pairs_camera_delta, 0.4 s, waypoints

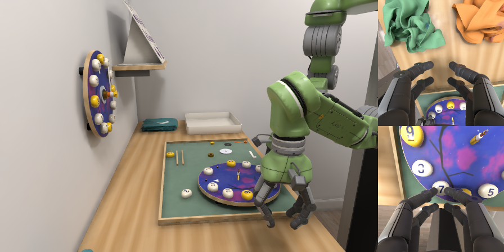R 279 161 805, 1 96 29, -15 -28 95, 11, tips 19 -13 147, 18 14 147, -18 13 146, -18 -13 146. L 192 189 535, 2 96 29, -99 -1 12, 29, tips 19 23 147, 18 -23 146, -18 -23 146, -18 22 146. Base. Camera 463, -2 -96 -29

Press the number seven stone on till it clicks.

R: position x=+4 y=+12 z=+7 rotation rx=+0.1 ry=+0.2 rz=-0.6 grip=+2 thumb thumb_x=+0 thumb_y=+1 thumb_z=+0 index index_x=+0 index_y=+3 index_z=+1 middle middle_x=+0 middle_y=+0 middle_z=+0 ring ring_x=+0 ring_y=+0 ring_z=+0 | L: position x=+0 y=+0 z=+0 rotation rx=-0.1 ry=+0.0 rz=+0.0 grip=-1 thumb thumb_x=+0 thumb_y=-1 thumb_z=+0 index index_x=+0 index_y=+0 index_z=+0 middle middle_x=+0 middle_y=+0 middle_z=+0 ring ring_x=+0 ring_y=+0 ring_z=+0 | base forward=+0 left=+0 turn_left=+0.0
